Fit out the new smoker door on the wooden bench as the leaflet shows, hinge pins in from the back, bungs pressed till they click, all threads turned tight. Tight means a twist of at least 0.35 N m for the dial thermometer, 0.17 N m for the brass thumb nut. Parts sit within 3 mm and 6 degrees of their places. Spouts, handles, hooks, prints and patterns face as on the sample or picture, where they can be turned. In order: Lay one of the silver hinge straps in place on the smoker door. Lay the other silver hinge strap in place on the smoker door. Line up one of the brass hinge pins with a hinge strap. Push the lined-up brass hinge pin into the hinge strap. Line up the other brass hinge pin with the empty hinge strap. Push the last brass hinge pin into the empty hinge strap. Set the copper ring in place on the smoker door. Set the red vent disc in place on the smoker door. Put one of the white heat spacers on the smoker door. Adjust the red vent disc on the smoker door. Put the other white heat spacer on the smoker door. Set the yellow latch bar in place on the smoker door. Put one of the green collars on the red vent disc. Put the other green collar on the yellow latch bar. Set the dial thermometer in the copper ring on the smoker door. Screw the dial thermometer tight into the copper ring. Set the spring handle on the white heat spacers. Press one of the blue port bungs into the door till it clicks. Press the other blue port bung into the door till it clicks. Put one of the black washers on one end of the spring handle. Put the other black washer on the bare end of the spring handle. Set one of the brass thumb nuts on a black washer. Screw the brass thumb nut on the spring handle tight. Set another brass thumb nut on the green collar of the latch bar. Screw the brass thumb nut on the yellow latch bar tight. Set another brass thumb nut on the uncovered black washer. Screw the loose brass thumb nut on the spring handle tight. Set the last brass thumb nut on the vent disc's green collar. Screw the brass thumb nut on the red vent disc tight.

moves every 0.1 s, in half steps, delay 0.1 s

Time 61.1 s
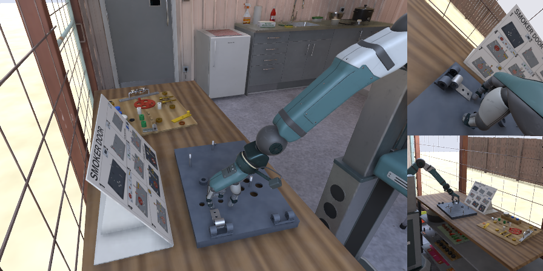C533 R512636372498600505401499488021t515522624i515572625m507544574e605523379

R504502482500496500500
R504502482
R504502486500498500500t501500501
R502502490500498500500i500499500
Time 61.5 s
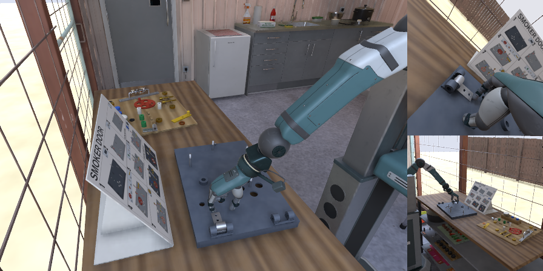C533 R513636368498600505401499486021t514522624i515572625m507544574e605523377

R500502494t502500501
R500502496
R500496500t503500500
R500486500
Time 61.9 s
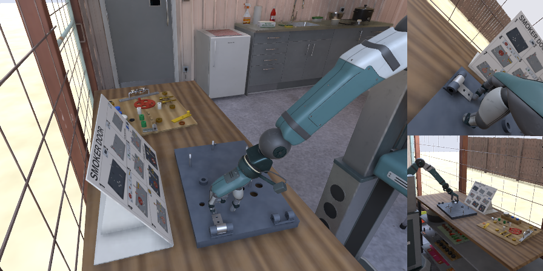C533 R513636367499600505401499485021t514522625i515572625m507544574e605523377

R502472490500498500500t501500500
R504464478500496500500t499500500
R504470478500496500500
R502480484
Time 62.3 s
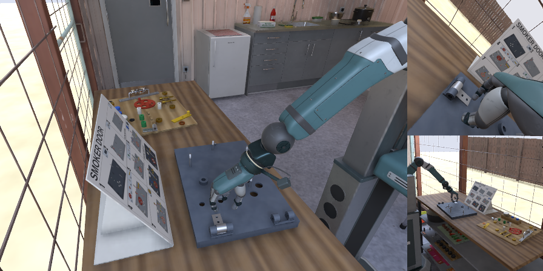C533 R514630364498600505401499483021t516522625i515572625m507544574e608520376

R502492492
hold
hold
hold
R500488500t500504499i500497500
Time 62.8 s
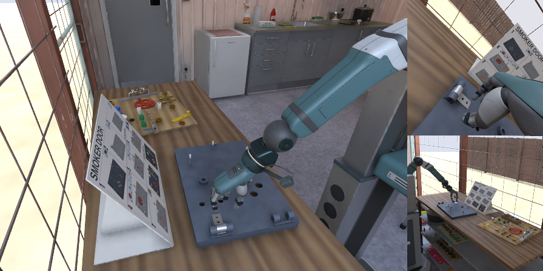C533 R514629363498600505402499483021t515522625i515572625m507544574e609519376

R500476500t500510498i501492499m500500498
R500466500t500505499i500497499m499500500
R502460500t500498500i500501500m500500501
R500466500
